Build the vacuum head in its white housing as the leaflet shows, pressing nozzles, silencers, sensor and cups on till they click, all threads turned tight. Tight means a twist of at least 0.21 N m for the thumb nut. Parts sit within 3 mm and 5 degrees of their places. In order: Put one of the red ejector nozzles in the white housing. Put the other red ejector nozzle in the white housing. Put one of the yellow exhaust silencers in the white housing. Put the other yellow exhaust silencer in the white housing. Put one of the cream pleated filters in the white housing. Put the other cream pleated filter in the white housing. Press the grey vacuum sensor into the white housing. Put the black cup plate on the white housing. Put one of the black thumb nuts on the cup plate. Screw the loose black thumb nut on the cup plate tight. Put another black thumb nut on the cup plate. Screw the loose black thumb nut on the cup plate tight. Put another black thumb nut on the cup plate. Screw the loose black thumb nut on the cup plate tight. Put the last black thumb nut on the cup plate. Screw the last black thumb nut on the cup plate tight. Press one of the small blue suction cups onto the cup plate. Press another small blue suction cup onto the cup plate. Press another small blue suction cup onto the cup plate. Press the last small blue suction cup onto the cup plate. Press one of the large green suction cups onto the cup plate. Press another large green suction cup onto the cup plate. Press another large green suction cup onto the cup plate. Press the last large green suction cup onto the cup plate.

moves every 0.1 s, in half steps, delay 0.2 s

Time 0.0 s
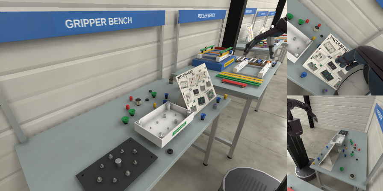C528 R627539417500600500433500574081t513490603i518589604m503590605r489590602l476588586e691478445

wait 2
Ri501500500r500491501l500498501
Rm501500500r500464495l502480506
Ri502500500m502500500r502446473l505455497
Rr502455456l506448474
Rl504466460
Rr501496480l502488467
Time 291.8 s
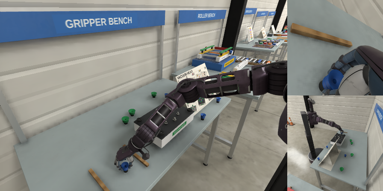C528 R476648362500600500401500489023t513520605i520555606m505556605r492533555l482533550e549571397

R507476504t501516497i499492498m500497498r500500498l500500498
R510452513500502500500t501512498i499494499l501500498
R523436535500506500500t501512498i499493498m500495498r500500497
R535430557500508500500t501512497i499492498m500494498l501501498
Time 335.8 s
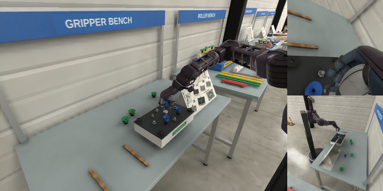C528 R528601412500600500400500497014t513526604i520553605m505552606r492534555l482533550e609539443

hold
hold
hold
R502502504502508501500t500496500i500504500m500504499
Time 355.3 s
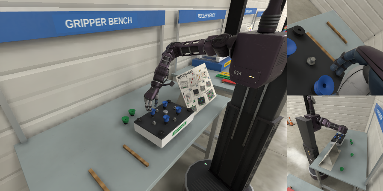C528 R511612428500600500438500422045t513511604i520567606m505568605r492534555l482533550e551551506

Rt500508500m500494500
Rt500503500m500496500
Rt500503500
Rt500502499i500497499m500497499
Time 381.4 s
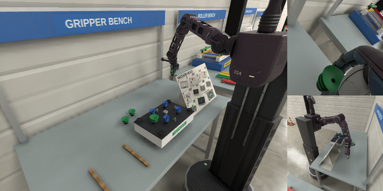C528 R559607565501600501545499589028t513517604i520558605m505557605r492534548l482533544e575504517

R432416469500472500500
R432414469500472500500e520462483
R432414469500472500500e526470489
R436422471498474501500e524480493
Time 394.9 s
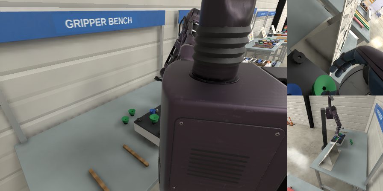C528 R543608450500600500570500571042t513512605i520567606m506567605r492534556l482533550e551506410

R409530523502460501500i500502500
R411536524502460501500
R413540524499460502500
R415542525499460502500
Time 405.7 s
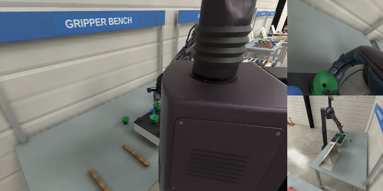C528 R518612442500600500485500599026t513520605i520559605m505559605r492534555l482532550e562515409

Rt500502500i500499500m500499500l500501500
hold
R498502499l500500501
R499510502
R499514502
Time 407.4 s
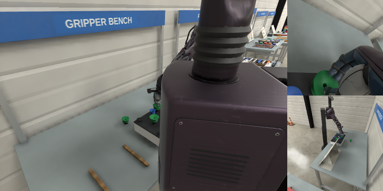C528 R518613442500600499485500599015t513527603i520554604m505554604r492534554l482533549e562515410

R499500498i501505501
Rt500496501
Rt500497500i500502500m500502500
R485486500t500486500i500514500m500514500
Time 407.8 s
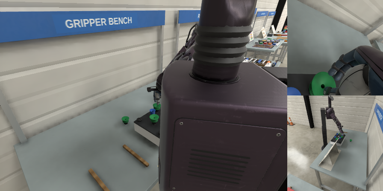C528 R518612442500600500485500599021t512523604i520556605m505556605r492533555l482533550e562514409

R470472504t500477500i500523500m500523500
R441480511
R412504518500498500500
R396534518500496500500
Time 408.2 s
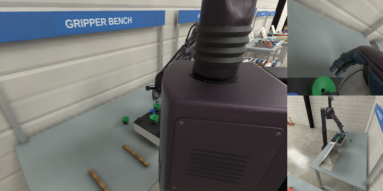C528 R515609443500600500485500599045t512511605i520568606m505568605r492534555l482533550e561513409

R395554513
R402566509502498501500
R405570506502496501500
R408572504
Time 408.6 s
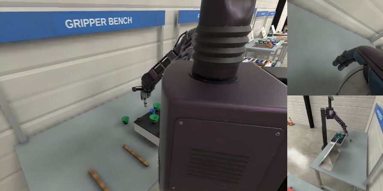C528 R497614446500600499483501599068t512499604i520580605m505580605r492534555l482533550e551525415

R408572504502496501500
R416564504
R431552502502496501500
R458532501
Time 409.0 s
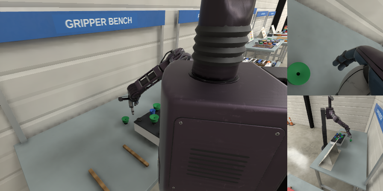C528 R477629448500600499481501598069t512499604i520580605m505580605r492534555l482533550e537546418

R484514500
hold
R501498498
hold
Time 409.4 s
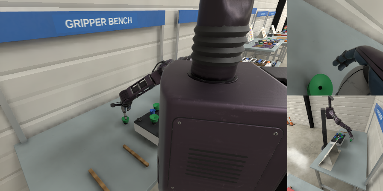C528 R467637449500600500480501598069t512499604i520580605m505580605r492534555l482533550e529555416

R501504498t500505500i500495500m500495500
R501524498
R503542497t500505500i500495500m500495500
R503548497t500505500i500495500m500495500
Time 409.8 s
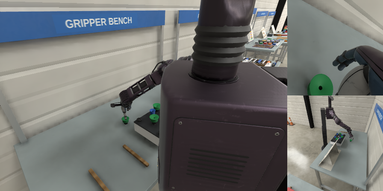C528 R467637449500600500480500598067t512499604i520579605m505579605r492534555l482533550e529555416

R501540498t500505500i500495500m500495500
R501526498t500505500i500495500m500495500
R501514498t500505500i500495500m500495500
Rt500505500i500495500m500495500
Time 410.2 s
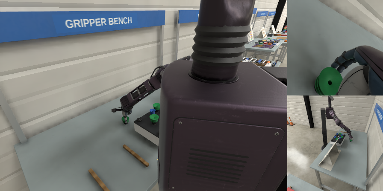C528 R468647449500600500480500598052t512507604i520571605m505571605r492534555l482533550e526561414

R501500498t500505500i500495500m500495500
Rt500504500i500495500m500495500
Rt500504500i500495500m500495500
Rt500504500i500495500m500495500
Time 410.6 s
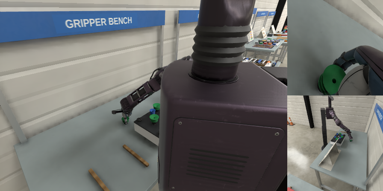C528 R468648448500600500480500598042t512512604i520566605m505566605r492534555l482533550e525562414

Rt500499500i500499500m500495500
Rt501504500i500498500m500498500
Rt501512498i499495499m500496498r500501498l500500499
Rt502520496i499492498m500494497r500500497l501500498
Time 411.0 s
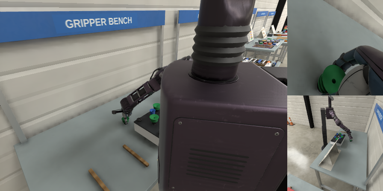C528 R468648448500600500480500598037t512512605i520562606m505561606r492534555l482533550e525562414

Ri499491498m500493497
Rt501518496i499490498m500491498r500500498l501500498
R504480499500502500500i499490498r500500498l500500498
R513452499500506500500i499490498r500500498
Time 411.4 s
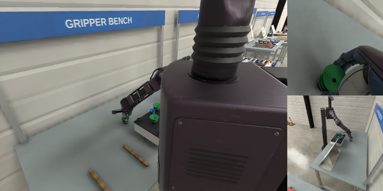C528 R468648448500600500480500598031t513517604i520561605m505561605r492534552l483533548e525562414

R532430504500518500500r500500498l500500498
R558422509500530500500
R573424513500536500500r499500498l500501498
R577430514500540500500
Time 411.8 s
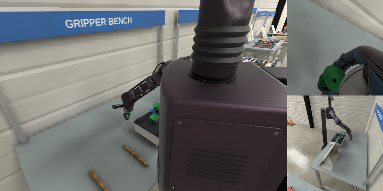C528 R472638449500600500488500599029t513518604i520559605m506559605r492534550l482533546e529556416

R579434515501542498500
R575438514499540498500t500514497r500501499l500501499
R570440510498540499500t500516496i500491498m499491497r500501499
R564442507500542500500
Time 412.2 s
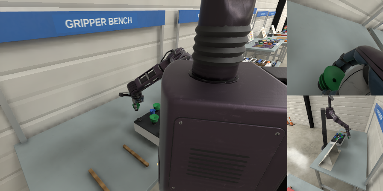C528 R488624453500600501516499599027t513519604i519559605m506559605r491534549l482534544e539543418

R556442500501542498500
R550444493501540498500r500501499l500500499
R545450485498540499500
R544456481498542499500
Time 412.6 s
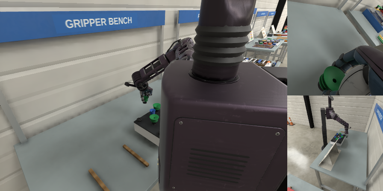C528 R502610454500600501547499588026t512519604i520558605m505558605r492535548l482535543e547530417

R546468475500542500500e506460493
R548478467500542500500e498452493
R547488463501542498500e498456493
R546494461498540499500e493466494
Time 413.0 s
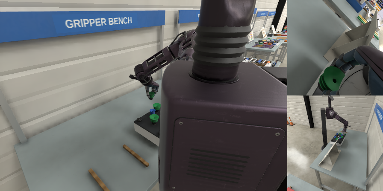C528 R511604450500600500568500574026t512519604i520557605m505558605r492535547l481535543e550524416

R546500459498540499500e491464494
R544500458500540500500e485464494
R541502457501542498500e481468495
R539502457498542499500e477468494
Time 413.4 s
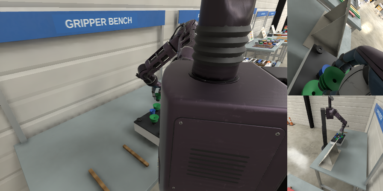C528 R521603442500600500586500551026t512519604i520557605m505558605r492535547l481535543e549516414

R538504458498540499500e477468494
R538504458500540500500e475470493
R536504458500540500500e475474493
R536504458498540499500e487482494
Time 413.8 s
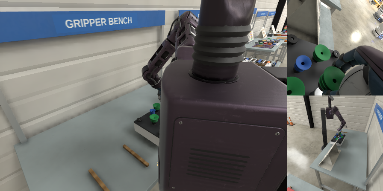C528 R529604433500600500597500524026t512519604i520557605m505558605r492535547l481535543e544508413

R536504458498540499500t502516496r500501500
R536506458500540500500
R531506461500536500500
R525504467498530499500
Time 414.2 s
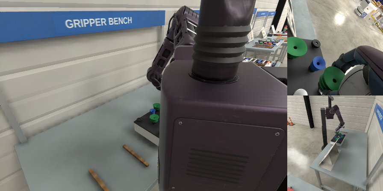C528 R537605425500600500600500495026t512519604i520557605m505558605r492536547l481535543e542504412

R516502479498518499500
R505500491500508500500
hold
hold
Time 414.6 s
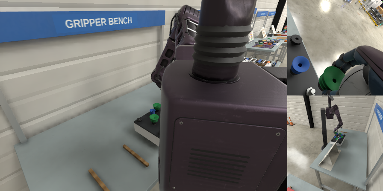C528 R541606420500600500597500477026t512519604i520557605m505558605r492536547l481535543e543503411

R499522498
R499544498
R499550498
R498542499
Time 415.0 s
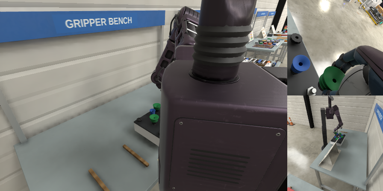C528 R541609419500600500597500476026t512519604i520557605m505558605r492536547l481535543e543504411

R499528498
R499518496
R499512498
R499512498
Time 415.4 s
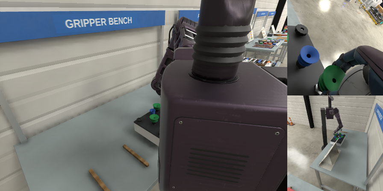C528 R541617420500600500597500477028t512518604i521558605m505558605r492536547l481535543e543512415

Rt501513498i498493499m501494499
hold
hold
R498500499t501508499i499496499m500496499
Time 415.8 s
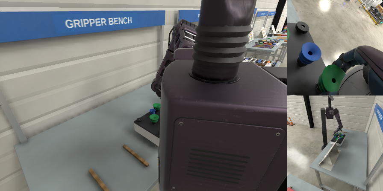C528 R541619419500600500597500476031t512516604i521560605m505560605r492536547l481535543e543515415

R498502499t500501500i501499500m499499500
Rt500499499i501501499m499501499
R498498499t500498499i500503499m500503499
Rt501492499i499510499m500510499r500500501l500500501
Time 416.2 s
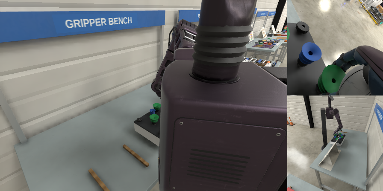C528 R541619419500600500597500477035t511514605i521561606m505561606r492536547l481535543e543515415

R499494498t501486500i499517500m501516500r500500503l501498502
R499490498t501490500i499512500m500512500r500499503l501498504
R499486498t501496500i500505500m500506500r500498505l500499503
R501480498r500499503l500500502
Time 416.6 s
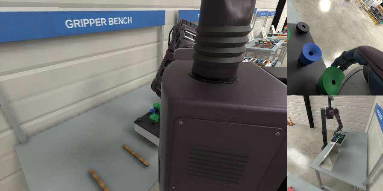C528 R541619420500600500597500477057t512504604i520574605m505573605r492536549l482534544e543515415

R501476498i500499500r500500503l500501503
R499474498r500500502
R499478498
R499486498r500500501l500500501
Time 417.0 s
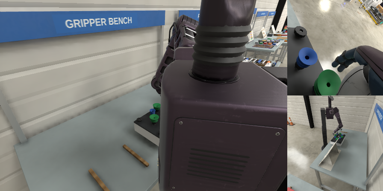C528 R541614420500600500597500477061t513503604i520576605m505576605r492535553l482533548e542511414

Rr500500501
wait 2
Rt500514500i500487500m501488500r500499501l501499501
hold
Rt500513500i500488500m500488500
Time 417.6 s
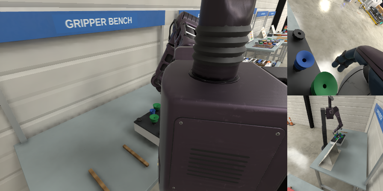C528 R541612420500600500597500477060t513503604i520575605m505576605r492535555l482533549e543508413

Rt500510500i500493500m500489500
Rt500502500i500495500m500495500
Rt500502500i500495500m500495500
Rt500502500m500497500
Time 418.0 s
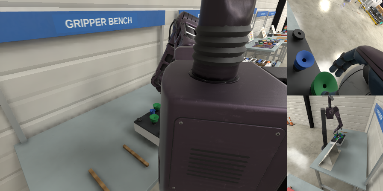C528 R541612420500600500597500477032t513517604i520562605m505562605r492534556l482533550e543508413

hold
Rt500503499i500498499m500498499
Rt501515496i499492498m500492497r500500498l500500498
R501504498t500504499i500498499m500498499r500500499l500500499
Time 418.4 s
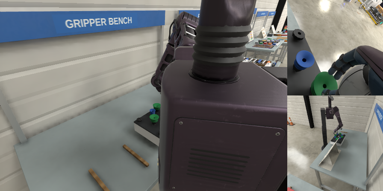C528 R541612420500600500597500477024t513521604i520557605m505557605r492534556l482533550e543508413

R501510498t501511497i499495499m500495498r500500498l500501498
R502514499t499493503i500504502m500505502r500500501l500500501
R501516498t499493502
R501516498
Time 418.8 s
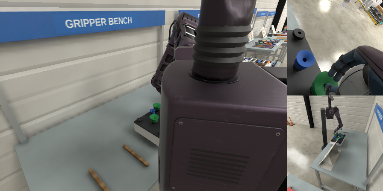C528 R541614419500600500597500477009t514530602i519552604m505552603r492534554l482533549e543510414

R499522498t499493502i501505501
R497526497t499492502i501506501m500503501
R497522497t499491502i501508501
R499516498t498490502i501509502m500504502
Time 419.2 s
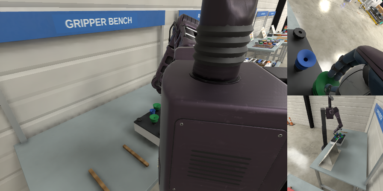C528 R542614420500600501597500476013t513528603i519552604m505554604r492534555l482533550e542511414

R499504498t498488502i501509502m500504502
R499492498t498487502i501509502m500505502
R499484498t498488502i501509502m500505502
R499482496t500497501i500502501m500501501
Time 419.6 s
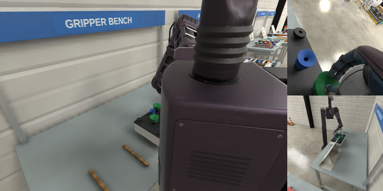C528 R542614420500600500597500476017t513525603i520554605m505555604r492534555l482533550e542510414

Rt501504500i500497500m500498500
R499494496t501507499i499495499m500497499
Ri500496499
hold
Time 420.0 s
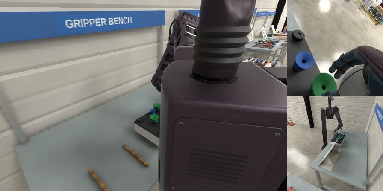C528 R542612419500600500597500477031t512516605i520561606m505559606r492534555l482533550e542508413

R498496499t500495500i500505500m500506500
R497478497t500482500i500518500m500518500
R497460497t500477500i500523500m500524500
R497450497
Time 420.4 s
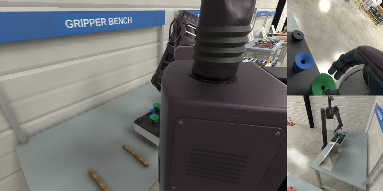C528 R542610420500600500597500476034t512516605i520563606m505563606r492534555l482533550e543506412

R498452499
R498468499
hold
hold
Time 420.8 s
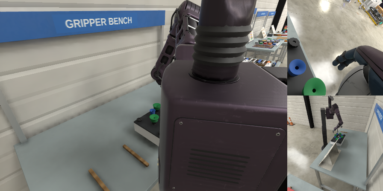C528 R541601420500600500597500477070t512498604i520581606m505581605r492534555l482533550e543499409

hold
hold
R516478494500496500500t500494500i500505500m500506500
R538456490500494500500t500492499i500508499m500508500
